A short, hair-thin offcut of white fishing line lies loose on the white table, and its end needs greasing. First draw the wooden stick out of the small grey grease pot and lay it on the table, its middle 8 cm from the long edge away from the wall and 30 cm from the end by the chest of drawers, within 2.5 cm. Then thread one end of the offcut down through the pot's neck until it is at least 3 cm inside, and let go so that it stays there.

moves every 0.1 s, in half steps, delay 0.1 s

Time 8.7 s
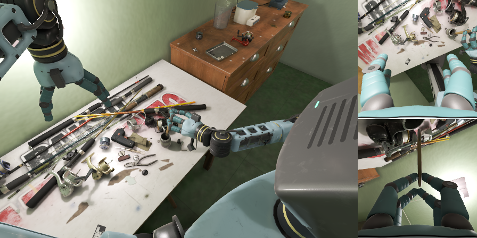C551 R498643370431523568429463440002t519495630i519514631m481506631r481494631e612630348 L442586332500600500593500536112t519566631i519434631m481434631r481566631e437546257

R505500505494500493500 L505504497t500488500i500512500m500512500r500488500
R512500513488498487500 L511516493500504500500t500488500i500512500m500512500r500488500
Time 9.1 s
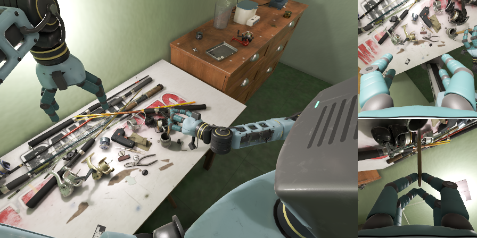C551 R500643372432532566427465442002t519495630i519514631m481506631r481494631e613627349 L443589331500600500594500534090t519553631i519446631m481446631r481554631e437546256

R524502535473496468500 L534572474500514494500t500489500i500511500m500511500r500489500
R528506536470496467500 L540584471500516492500t500489500i500511500m500511500r500489500
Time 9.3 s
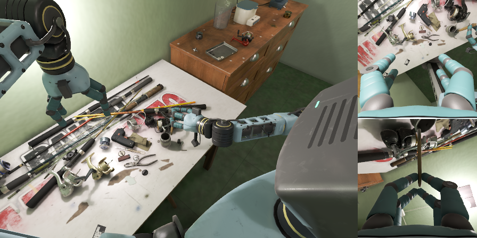C551 R502644375435543563424467443002t519495630i519514631m481506631r481494631e614623351 L446595330502600500595498530077t519546631i519452631m481452631r481547631e435548254

R530508535470496467500 L542588470500518492500t500489500i500511500m500511500r500489500
R532516533468496465500 L542588470502518491500t500490500i500511500m500511500r500489500
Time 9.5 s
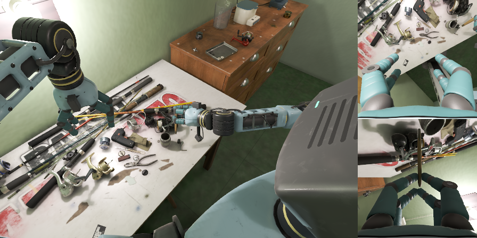C551 R504645378439554558422470445002t519495630i519514631m481506631r481494631e614618353 L449603327504600500597496525064t519539631i519459631m481459631r481541631e432551252

R535524530468496465500 L543588468502518491500t500495500i500509500m500509500r500491500
R536530527468496465500 L543588468502518491500t500496500i500505500m500505500r500495500
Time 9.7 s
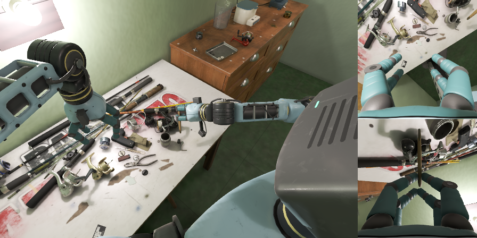C551 R507647381444566551420473447002t519495630i519514631m481506631r481494631e614615355 L453610325506600500598494520053t519534631i519465631m481465631r481535631e430554250

R538534525470496465500 L543590468500518492500i500503499m500503499r500497499
R538536525470496465500 L543592468499518490500t500493499i500508499m500508499r500492499
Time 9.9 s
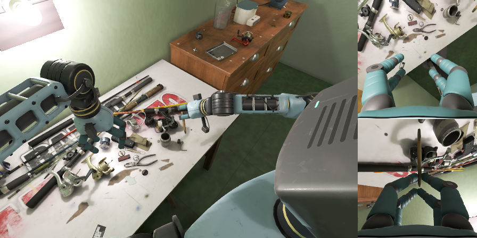C551 R511650383451575544418477448002t519495630i519514631m481506631r481494631e614612356 L456618322509600500599491514050t519533631i519467631m481467631r481533631e428557249

R538538525470496465500 L544592470499518490500t500499500i500501500m500501500r500499500
R535542524468496465500e474480511 L543592468502518491500t500501500
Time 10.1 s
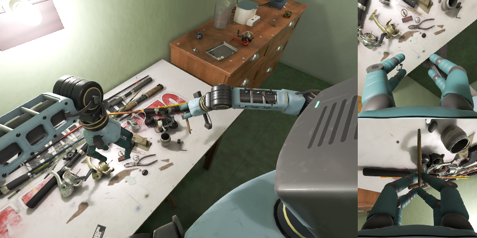C551 R514654385459584536416481449002t519495630i519514631m481506631r481494631e613611356 L460627319512599499599489509043t519529631i519470631m481470631r481530631e427560249

R533544522470496467500 L544590470502518491500
R530548519470496465500 L543590468502518491500i500499500m500499500r500501500e484532510
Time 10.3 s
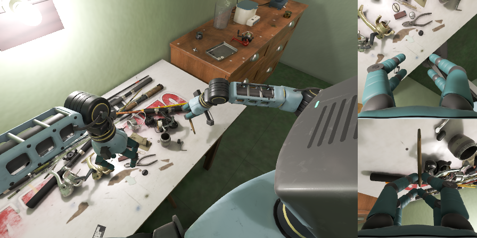C551 R517658387468590528415485450002t519495630i519514631m481506631r481494631e610609357 L464635317514599499599486503047t519532631i519468631m481468631r481532631e426562250

R527554516470496465500 L541588468500518492500e486530518
R523556515470498465500 L541588468502518491500
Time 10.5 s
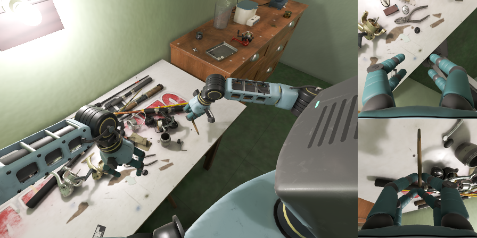C551 R520663389477596519414489450002t519495630i519514631m481506631r481494631e606609358 L467643314516599498599484498048t519532631i519468631m481468631r481532631e424565251

R520558513470498467500 L542588470502518491500
R518556512473498468500 L544590470502518491500
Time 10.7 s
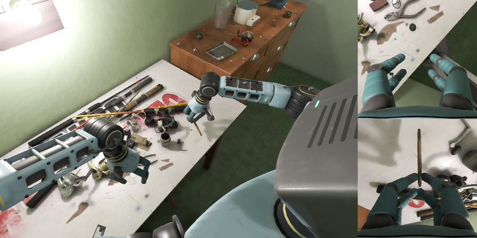C551 R521668390487599509414494450002t519495630i519514631m481506631r481494631e601609358 L471651312518598497598482493048t519532631i519468631m481468631r481532631e424567253

R515552508476496473500 L544590470502518491500
R512542505484496479500 L538582471502516493500
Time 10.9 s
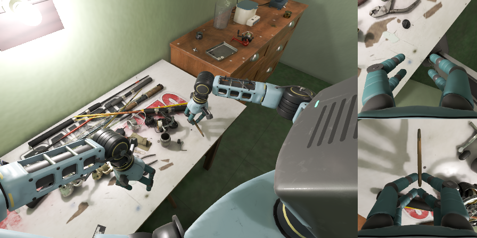C551 R523673391496600501414497449002t519495630i519514631m481506631r481494631e595610358 L475659309521598496597479487048t519532631i519468631m481468631r481532631e423568257

R509532504490498486500 L533570475500514494500
R506522500 L526550481501510496500
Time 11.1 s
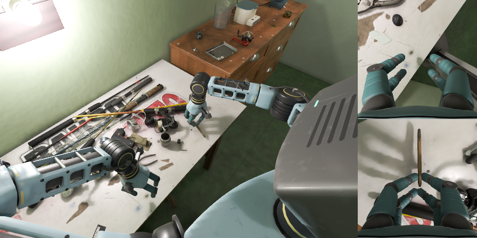C551 R524676391501600497414499448002t519495630i519514631m481506631r481494631e591611358 L477665307522597495596477483048t519532631i519468631m481468631r481532631e424569261

R504514499 L517532487501508496500
L511516493
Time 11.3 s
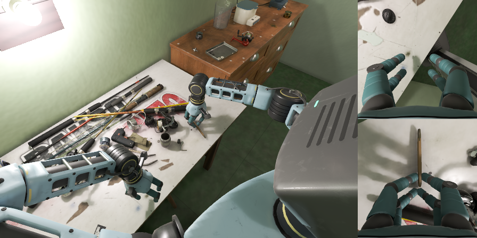C551 R524678391502600496414500449002t519495630i519514631m481506631r481494631e590612357 L479669306523597495595476480048t519532631i519468631m481468631r481532631e424570264

hold
hold
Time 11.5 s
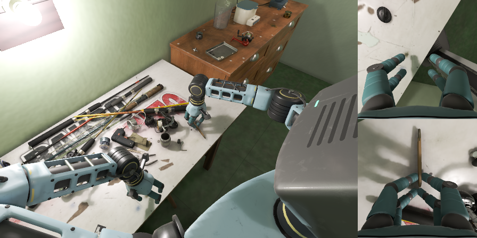C551 R524678391502600497414500449002t519495630i519514631m481506631r481494631e590612357 L480670305524597495595476479048t519532631i519468631m481468631r481532631e424571264

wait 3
L501498498
hold
hold
Rt500504498i500493497m500494497r500506497 L501500498t500488500i500512500m500512500r500488500
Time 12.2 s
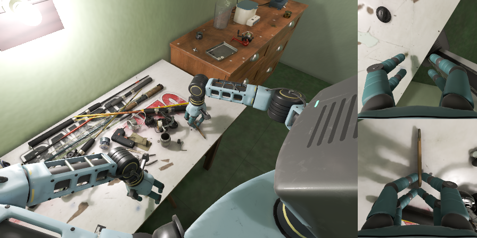C551 R524678391502600497414500449002t519495630i519514631m481506631r481494631e590612357 L480670305524597495595475479048t519532631i519468631m481468631r481532631e424571264

Rt500499500i500499500m500499500r500499500 L502504499
R500494500t500498500i500502500m500502500r500498500 L499512498t500488500i500512500m500512500r500488500
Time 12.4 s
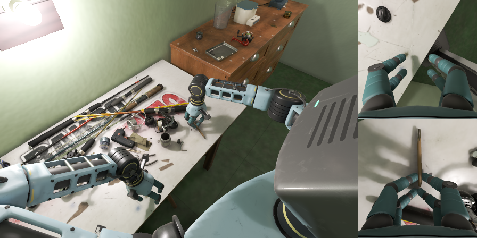C551 R524678391502600497414500449003t519495630i519514631m481506631r481493631e590612357 L480670305524597495595475479032t519524631i519475631m481475631r481525631e424571264

R502488499t500496500i500504500m500504500r500496500 L499518498t500497499i500504499m500504499r500496499
R502476499t500489500i500510500m500511500r500490500 L499524498t500490497i500515495m500515495r500485495
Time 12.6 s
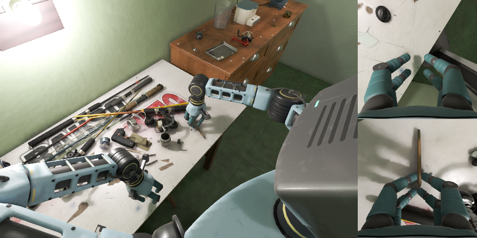C551 R524677391502600497414500449007t519493631i519516631m481508631r481492631e590612357 L479671305524597495595475479023t519519631i519480631m481480631r481520631e424571265

R504462501t500489500 L499526498t500497499i500504499m500504499r500496499
R510442506i500504500 L500526500t500490497i500515495m500515495r500485495
